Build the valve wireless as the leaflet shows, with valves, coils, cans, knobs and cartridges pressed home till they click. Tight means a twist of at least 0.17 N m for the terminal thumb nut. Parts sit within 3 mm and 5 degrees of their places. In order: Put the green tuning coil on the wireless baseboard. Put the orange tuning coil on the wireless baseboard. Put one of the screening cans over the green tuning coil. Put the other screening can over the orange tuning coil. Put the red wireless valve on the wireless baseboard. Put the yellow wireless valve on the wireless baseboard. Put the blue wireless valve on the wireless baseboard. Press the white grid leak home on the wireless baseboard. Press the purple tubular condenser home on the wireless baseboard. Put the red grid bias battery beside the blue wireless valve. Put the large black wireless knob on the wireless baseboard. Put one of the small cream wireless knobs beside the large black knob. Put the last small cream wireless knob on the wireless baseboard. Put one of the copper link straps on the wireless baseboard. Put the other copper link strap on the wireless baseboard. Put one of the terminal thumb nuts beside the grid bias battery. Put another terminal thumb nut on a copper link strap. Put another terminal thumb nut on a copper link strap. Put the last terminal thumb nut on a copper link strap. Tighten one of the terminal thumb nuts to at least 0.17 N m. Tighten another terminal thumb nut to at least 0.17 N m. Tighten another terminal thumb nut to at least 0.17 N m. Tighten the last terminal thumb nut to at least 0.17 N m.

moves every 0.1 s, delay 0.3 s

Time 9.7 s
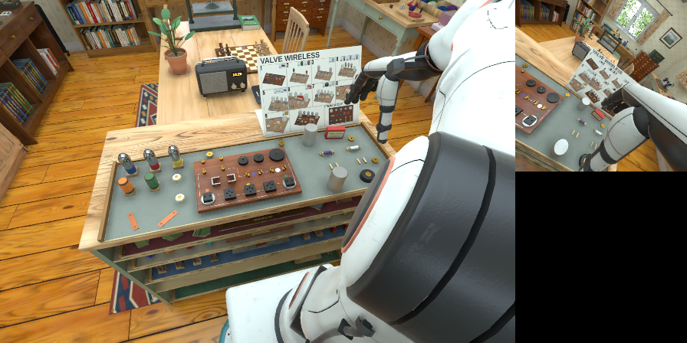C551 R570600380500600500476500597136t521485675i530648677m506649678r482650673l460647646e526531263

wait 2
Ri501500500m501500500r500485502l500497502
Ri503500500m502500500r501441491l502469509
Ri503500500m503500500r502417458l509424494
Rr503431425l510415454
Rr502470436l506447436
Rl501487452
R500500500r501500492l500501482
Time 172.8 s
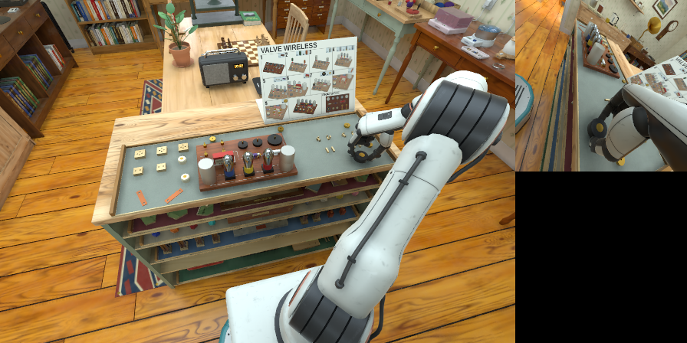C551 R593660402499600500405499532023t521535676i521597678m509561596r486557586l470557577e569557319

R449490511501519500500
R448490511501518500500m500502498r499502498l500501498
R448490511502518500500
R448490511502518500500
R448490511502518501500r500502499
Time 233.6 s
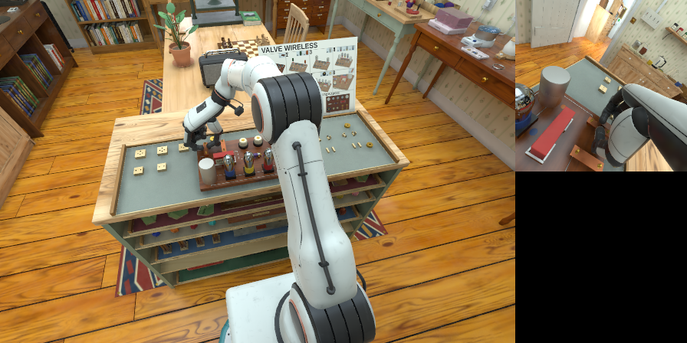C551 R450660407499600494404497473000t525550654i526580656m509563591r486561581l469559574e512560332

hold
R501498500t500499500
R501490500
R502481499i499502500m500499504r500499502l501499502
R509476499501504500500t500501500m500499508r500496505l500500504
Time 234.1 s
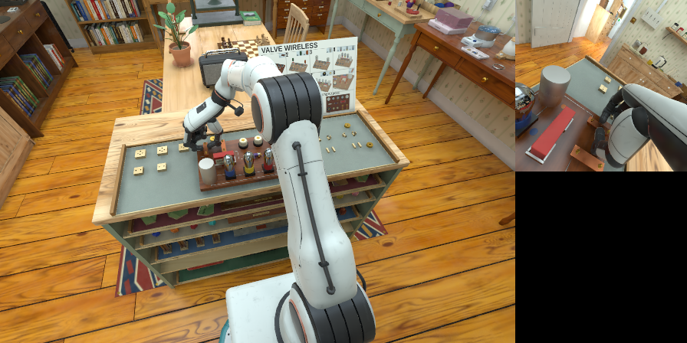C551 R450661407499600494404498473003t525549654i526582656m509564589r486560579l468559572e512560332

R519477500501508500500t500499501i499504500m500499508r500498509l501498505
R535483501500511500500t500493501i499508500m499501506r500499506l501497508
R547492502500513500500t499489501i498511500m499502505r500500504
R553497503500514500500i499508500m500500503r500500503l501499505
R554499502500515500500m500500503r500500503
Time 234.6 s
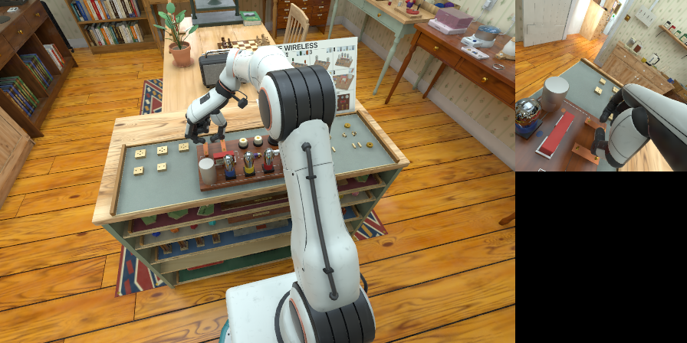C551 R454652407499600496402498479004t525548654i525585656m509563596r486557585l468558576e515555328

R554500502501515500500m500500502r500500503l501500502
R554500502501515499500m500500502r500500503
R553500502500514499500m500499502
R554500502500514499500
R553500502501515499500m500499502
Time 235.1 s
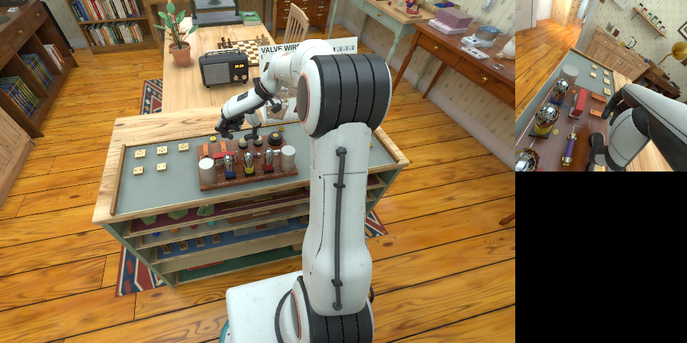C551 R481650409497600497400497506021t524537655i524595656m509564602r486557591l470556584e527546319

R554500503501515499500
R553501502501514499500
R553500502500514499500
R553499502500515499500
R553500502501515498500
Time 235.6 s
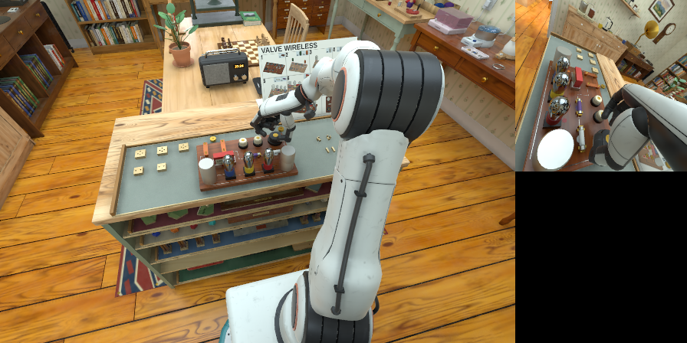C551 R514651412496600499407496537020t524537655i524595656m509562605r486557593l470556584e537542313

R553501502501515498500
R552500503501514499500
R553500503501514499500
R553500502501515499500
R552500502501515499500
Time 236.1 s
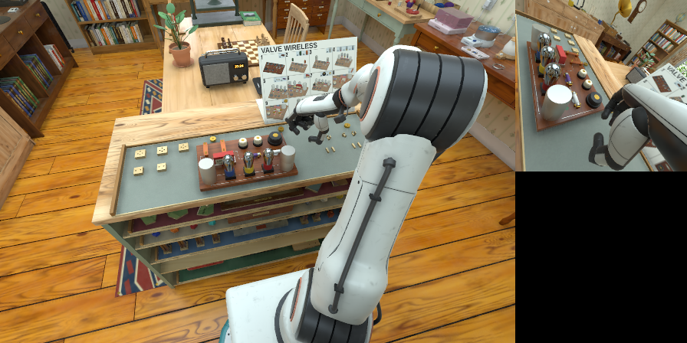C551 R543651414496600501421496562020t524537655i524595656m509562605r486557593l470556584e545541309

R552500503500515498500
R552500503500515498500
R553499503501515499500
R553500502501515499500
R552501503501515499500
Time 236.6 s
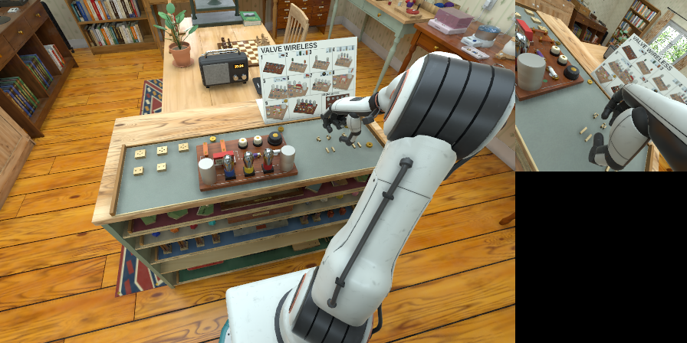C551 R572651416496600502442496582020t524537655i524595656m509562605r486557593l470556584e553543309

R550505503501514498500
R546510503501514498500
R531515502501511499500
R516516501501507498500
R505512500501504498500
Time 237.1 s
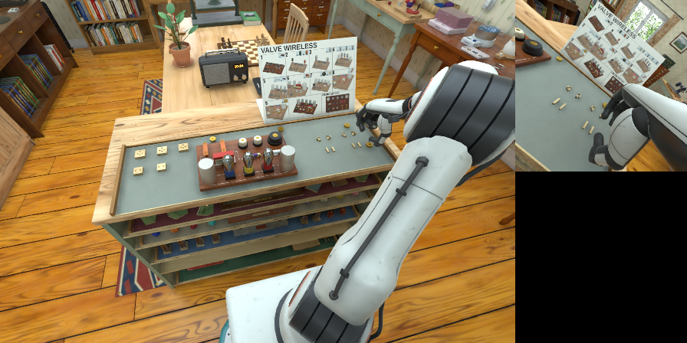C551 R601653418497600504467496594020t524537655i524595656m509562605r486557593l470556584e562547310

R500505500
R498502500
hold
hold
hold
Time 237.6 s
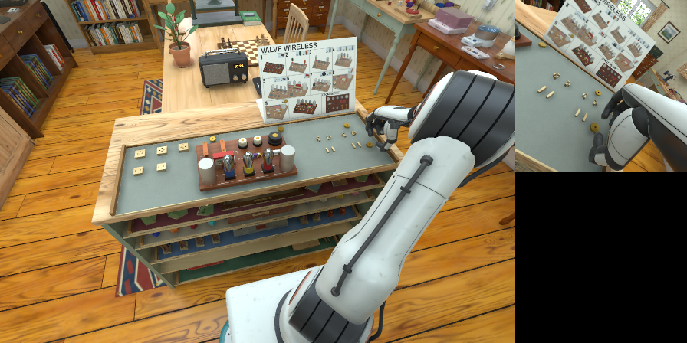C551 R608660419498600505477495597020t524537655i524595656m509562605r486557593l470556584e565550312

hold
hold
R498499499
R497499499
hold
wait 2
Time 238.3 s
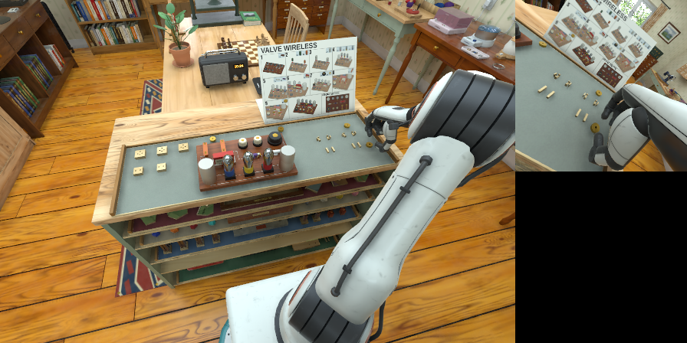C551 R608660419499600505477495597020t524537655i524595656m509562605r486557593l470556584e565549312

R499504501
R499510503
R500514504
R500514503
R500513501
R499511499
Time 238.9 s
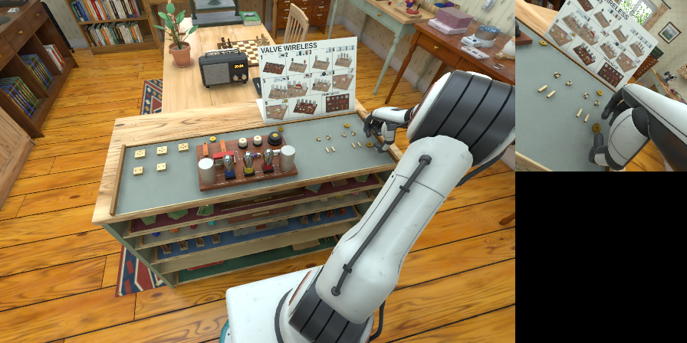C551 R607662420499600505476495597020t524537655i524595656m509562605r486557593l470556584e566550313

R499505499
hold
R499502499
Rt501505500i501494500
Rt501511500i501489500
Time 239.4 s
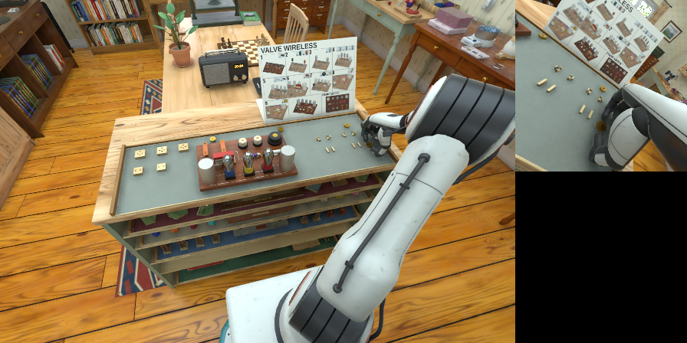C551 R608668421499600505477495597020t524537654i524595656m509562605r486557593l470556584e567553316

Rt501511500i502488500
Rt500508501i500495500
Rt500494500i500499499
Rt500498498i500496497m500500498r499500498l500500498
R500502499t501501497i502493496m500500495r500500496l501500496
Rt501505498i501493497r500500496
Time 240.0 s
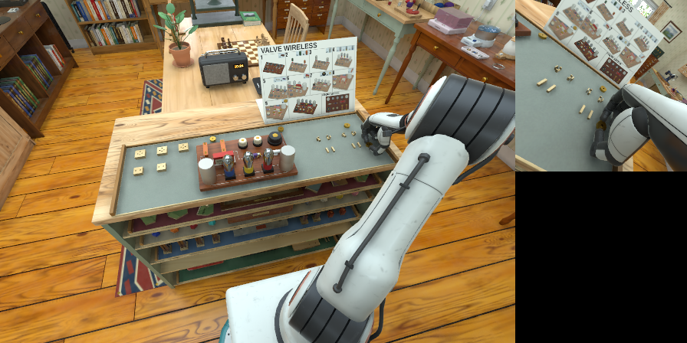C551 R608668421499600505477495597007t524546655i525586657m509562605r486557593l470556584e567553316

R498495499500499500500t501508499i501492498m500500495r500500496l501501496
R496486499500497500500m500500496r500500496l501501496
R487478498501495500500t501508498i501492498m500500496r500501496
R472474496500492500500t501509498i502491497m500500496r500501496l500501497
R458477495500490500500t501509497m500500496r499501496l500501497
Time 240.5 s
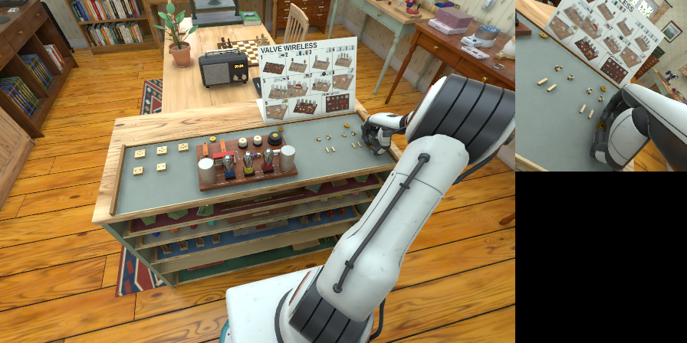C551 R607668421499600505476495597007t525544653i526584655m509562600r486557589l470556580e567553316

R450483494500489500500m500500496r499501496l500501497
R447488493499488500500m500500496l500501497
R445491494499488501500
R445493494499488501500m500502498r500502498l500501498
R444493494500488501500
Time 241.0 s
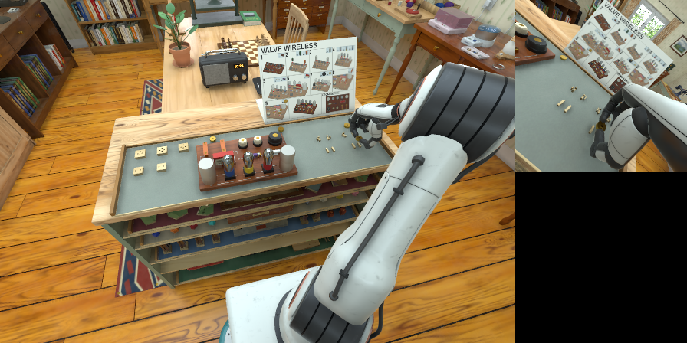C551 R591657419499600506461494592007t525545654i526584657m509562593r486558582l470558575e559546310

R444493494500488501500
R445493493499488501500
R445493493499488501500
R444493494500488501500
R444493494500488502500
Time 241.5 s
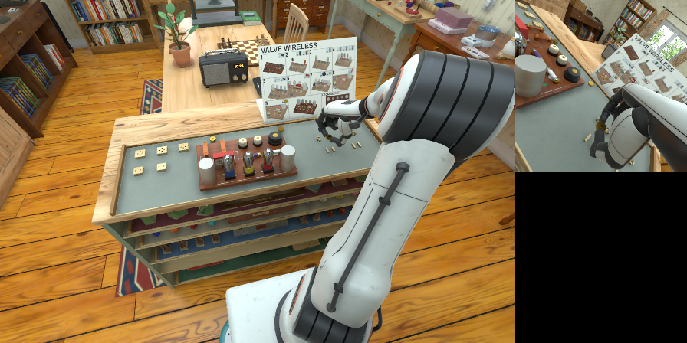C551 R561653415498600505442495581007t525545654i526584657m509564589r486560579l469559572e548540306

R445493494499488502500
R445493494499488501500
R445493494500488501500
R445493493500488501500
R445493494500488501500
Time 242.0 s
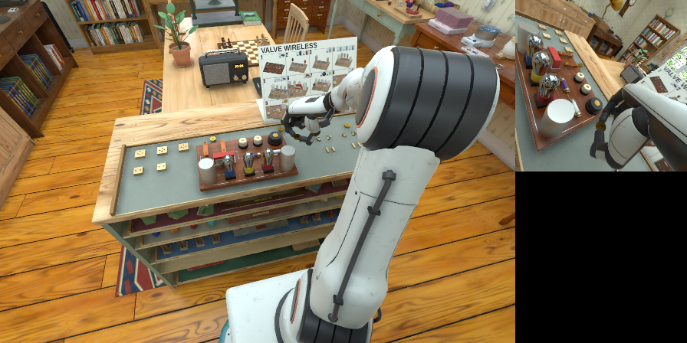C551 R531650412497600503425495566007t525545654i526584657m509564589r486560579l469559572e540538303

R446492494500488502500
R446493494500488502500
R445495494500488501500
R445497494500489501500
R449503494500489502500
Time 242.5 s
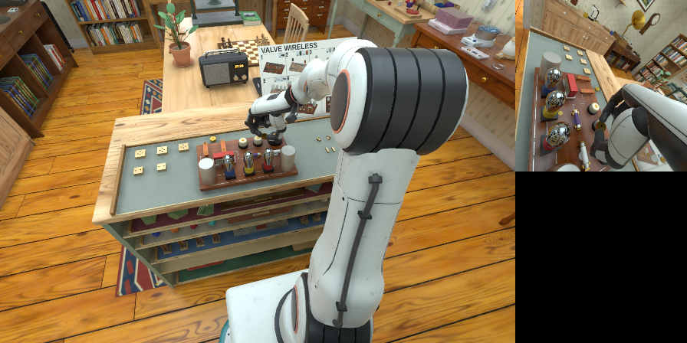C551 R501646408497600502412496547007t525545654i526584657m509564589r486560579l469559572e533537303

R455510495500489502500
R466517496500491501500
R482520498500494501500
R493517499
R499509499501499502500
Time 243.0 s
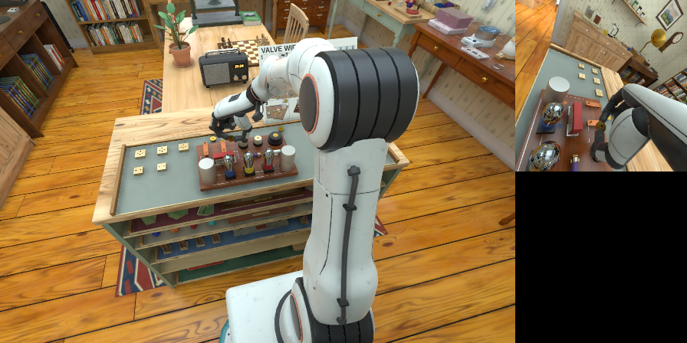C551 R472647405496600501404496527007t525545654i526584657m509564589r486560579l469559572e525540308

hold
R501500500
hold
R501501500
R501500499
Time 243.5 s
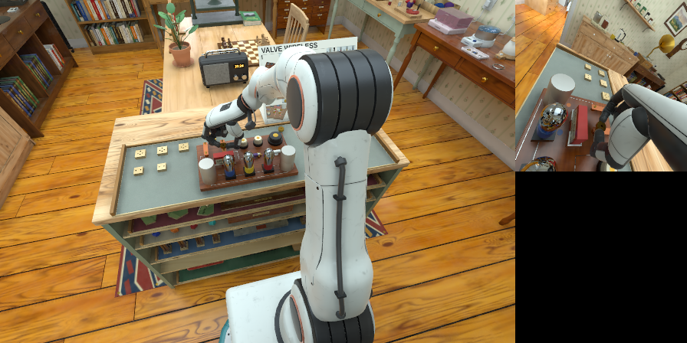C551 R467655404495600501402495521007t525545654i526584657m509564589r486560579l469559572e523542313

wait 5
R501499499
R502500499
hold
hold
hold
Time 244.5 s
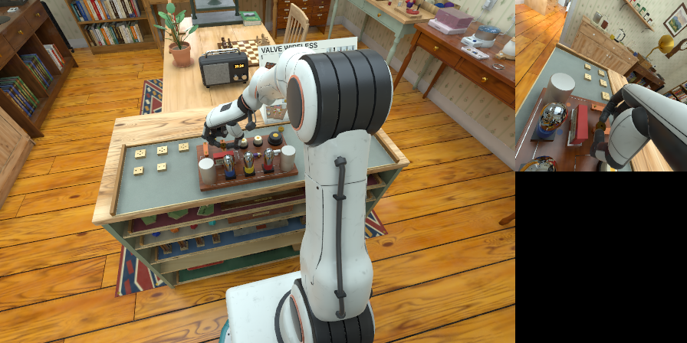C551 R467655404495600501402495521007t525545654i526584657m509564589r486560579l469559572e523543313

R501500499501500500500t502508497i501491495m500500499r499501500
R500501500502500500500
R500503500
R500505499
R501506499
R501505499
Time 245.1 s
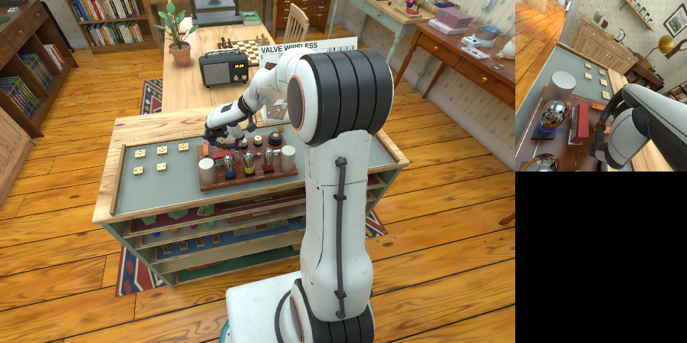C551 R468656405495600503402494521008t525545654i526583657m509564589r485560579l469559572e523542313

R501505499
hold
hold
R501500499
R501497499
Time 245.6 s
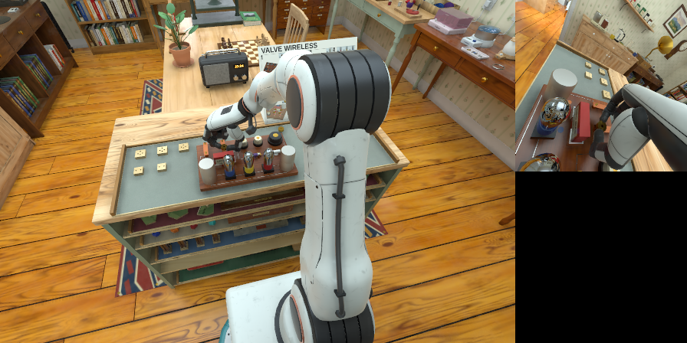C551 R467658405495600503402494521008t526544654i526582655m509564589r485561580l469559572e523543314

R501494499
R501491499
hold
hold
R500499499
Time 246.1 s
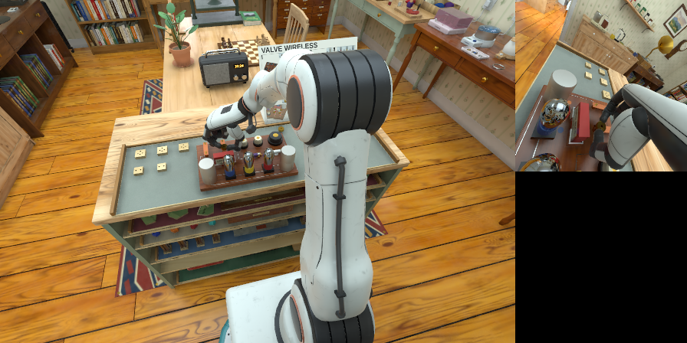C551 R468656405495600503402494521008t526544654i526583656m509564589r485561580l469559572e523543313

hold
hold
hold
R500501499500500498500
R498502499500500496500
R498504499500500497500
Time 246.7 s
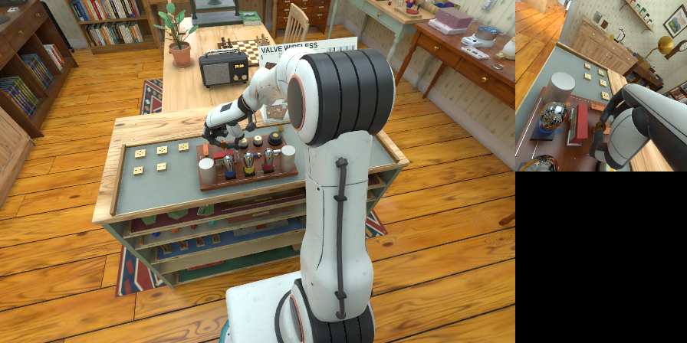C551 R467655405495600503402494521008t526544654i526583656m509564589r485561580l469559572e523542312

R500505499
R502506499
R501505500500500500500
hold
R501500499
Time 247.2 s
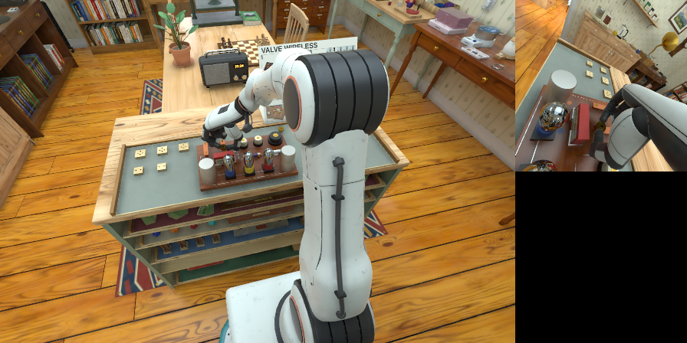C551 R467657405499600503402498521008t526544654i526583656m509564589r485561580l469559572e522543313

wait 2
Rt500505499i501496499
Rt500499500i500499500
Ri500501500
Rt500498499i500501499
Rt500498499i500502499
Rt500497500i499503500
Rt500495500i499509500m500498506r500500504l501498505
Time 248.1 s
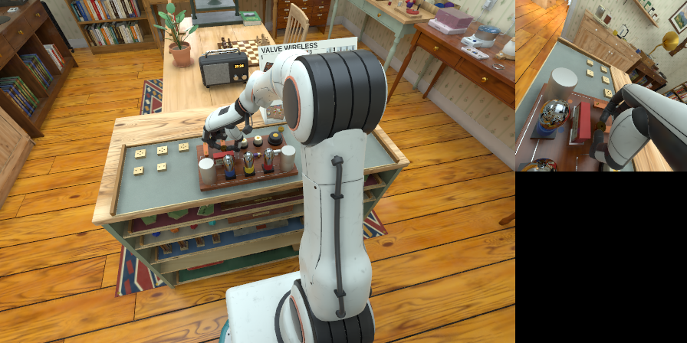C551 R467658405499600503402498521010t525542654i525584657m509564589r485561580l469559572e522543313

Rt499498501m500497510r500498505l500498504
Rm500497511r500497510l501497508
Rm500500509l501499504
R500494499m500501506r500500505
R501485499t500501500m500501504r500500503l500500502
R506479503500498500500t500499500i500501501r500500503
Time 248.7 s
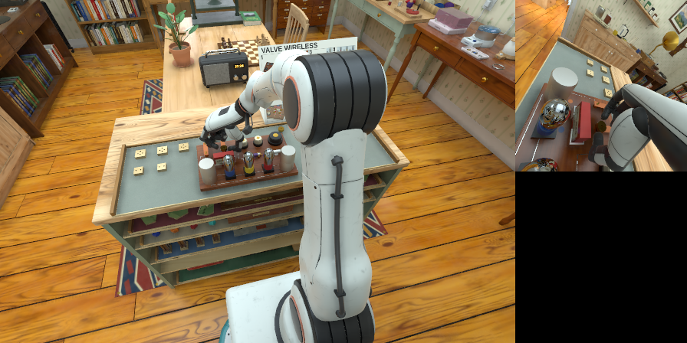C551 R467659405499600503402498521018t525538654i524594656m509561598r486558586l469557577e522543313

R516479509500496500500l500500502
R528484517499493500500r500500502l501500502
R539492524499491501500l501500502
R546499529499491501500l501500502
R548502531499491501500
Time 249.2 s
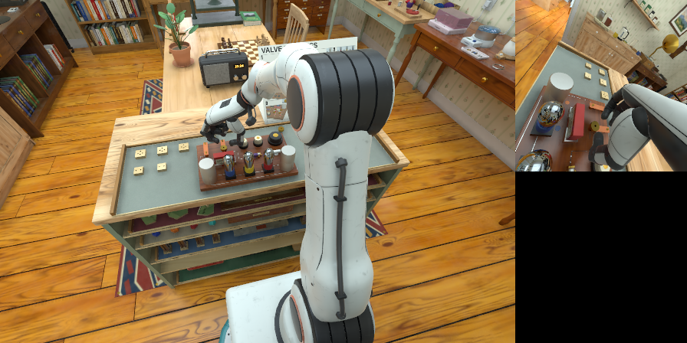C551 R470651407499600503402498518019t524538655i524595657m509562605r486558593l469556582e524542312

R547502530499491500500
R547503529499490500500
R546503529499490500500
R546503530499491500500
R542504527499492500500
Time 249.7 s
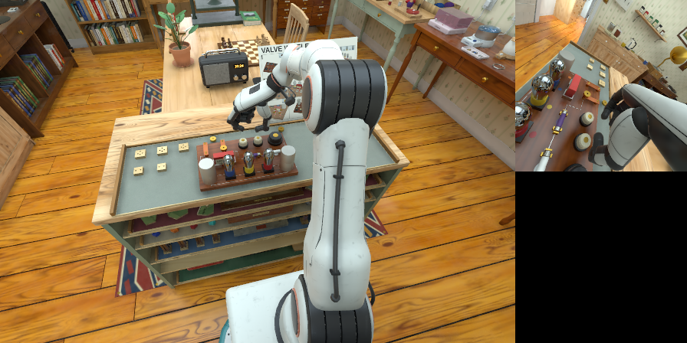C551 R490650421496600502400496502019t524537655i524595657m509562605r486557594l470556584e531553328

R534507521499493500500
R529509518499494499500
R524511515500495499500
R518516511500495499500
R511517507500496499500
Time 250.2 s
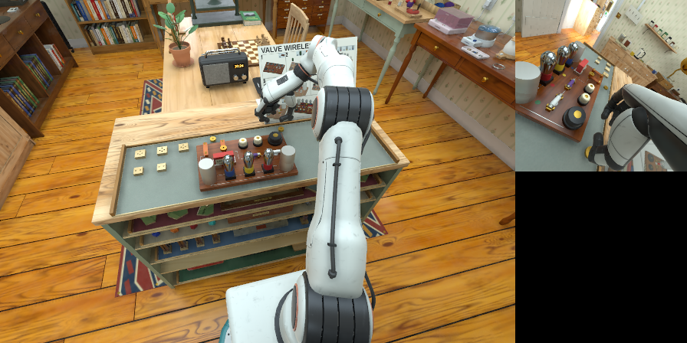C551 R515652437494600500401494484019t524537655i524595657m509562605r486557594l470556584e540575346

R504512503
R501505500
R499502498500500500500
hold
R500500499
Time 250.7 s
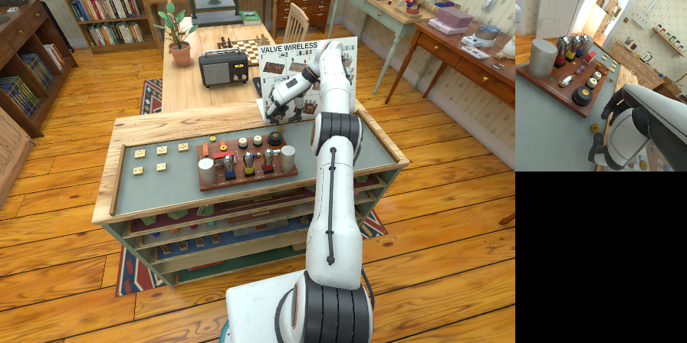C551 R524659442495600499403495477019t524537655i524595657m509562605r486557594l470556584e544594353

hold
hold
hold
hold
hold
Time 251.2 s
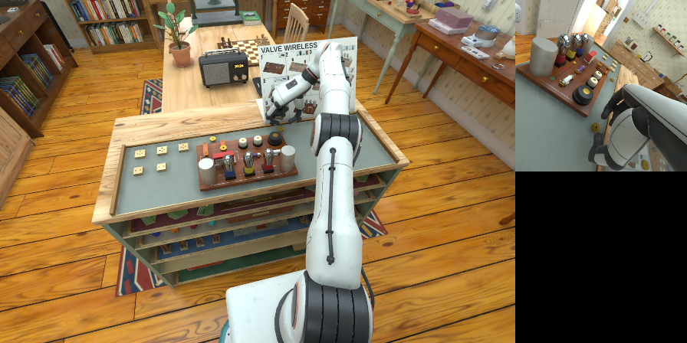C551 R524660443495600498403495477019t524537655i524595657m509562605r486557594l470556584e544595354

R499499498
hold
R499499499
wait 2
R497504499
R495510499
R495514499
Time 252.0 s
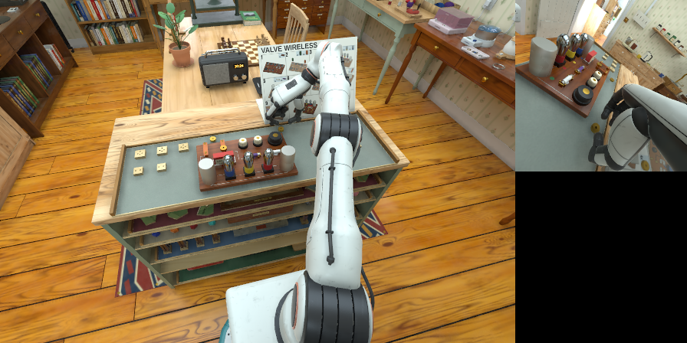C551 R523660443495600499403495477019t524537655i524595657m509562605r486557594l470556584e544595354

R497514499
R498513499
R499511499
R500506499
hold
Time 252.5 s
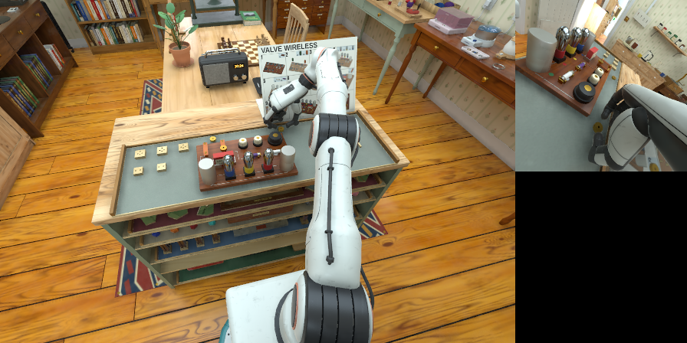C551 R522666443495600498403495476019t524537655i524595657m509562605r486557594l470556584e543595354

R500501499
Rt500503501i500497500
Rt500508501i501491500
Rt500512501i501488500
Rt500510500i500494500
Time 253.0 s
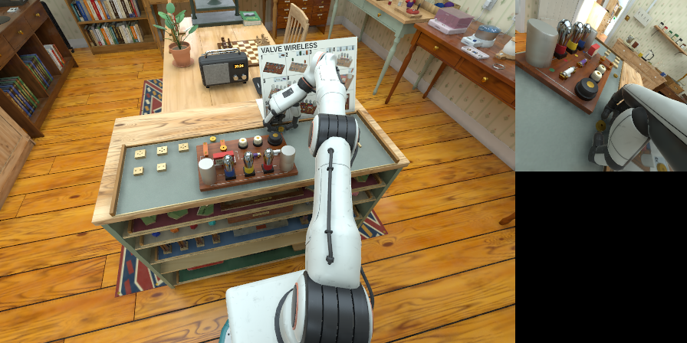C551 R521669443495600499403495477019t525538654i524595657m509562605r486557594l470556584e543596354

Rt500499500i500499500
Rt500497498i501497497m500500499r500500499l500500499
Rt500500497i501493496m500500496r500500496l500500496
Rt501504497i502491496m500500495l501501496
R501499499i501493498m500500495r500500496l501501496
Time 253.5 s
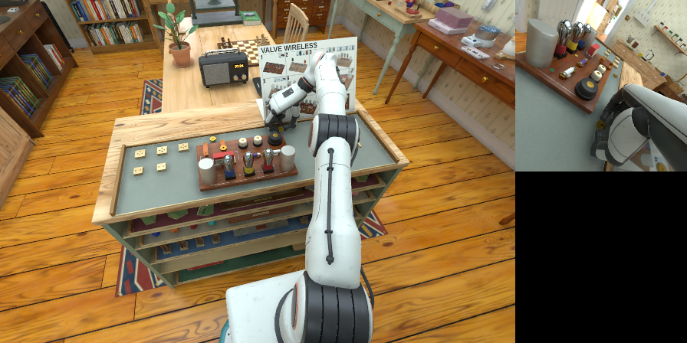C551 R521668443495600499403495477007t524546655i525587657m509562605r486557594l470556584e543596354

R499492498500499500500t501508499i501492498m500500495r500500496l501501497
R496483496500497500500m500500496r500500496l501501497
R485475491501495500500t501509498i501491497m500500496r500501496l500501497
R474472484500494500500m500500496r500501496l500501497
R465475478500493500500m500500496r500501496l500501497
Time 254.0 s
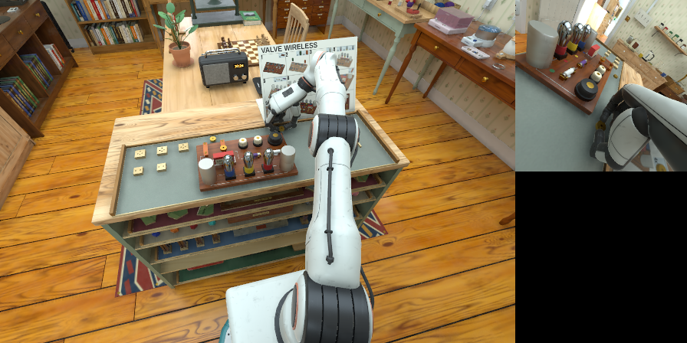C551 R521668442495600498403495476007t524544653i526583656m509562598r486557589l470557579e543596354

R460481475499492500500m500501496r500501496l500501497
R458485474499492500500
R457488475499492500500m500502498r499502497l500501498
R456489474499492500500
R457489474499492500500
